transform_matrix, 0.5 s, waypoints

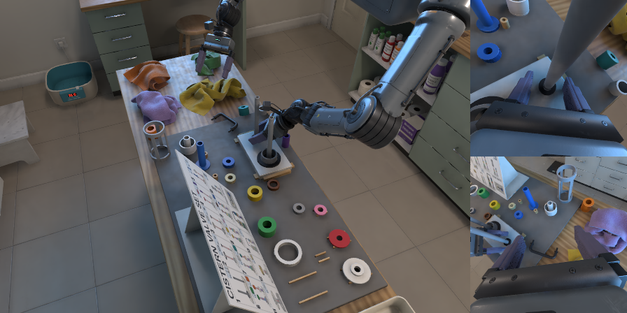R 464 -245 1001, 51 52 -69, 71 -71 0, 94. L 371 -54 831, 56 -47 -68, -64 -77 0, 58. Base. Camera 741 789 1697, -22 -65 -73, -94 35 -2
right matrix: 0.487 0.707 0.513 0.464 0.482 -0.707 0.517 -0.245 0.728 -0.004 -0.685 1.001; gripper: 0.094
left matrix: 0.521 -0.643 0.561 0.371 -0.439 -0.766 -0.470 -0.054 0.732 -0.001 -0.682 0.831; gripper: 0.058
base: 0.000 0.000 0.000

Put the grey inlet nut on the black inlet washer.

left matrix: 0.522 -0.643 0.561 0.301 -0.440 -0.766 -0.469 0.063 0.731 -0.002 -0.682 0.897
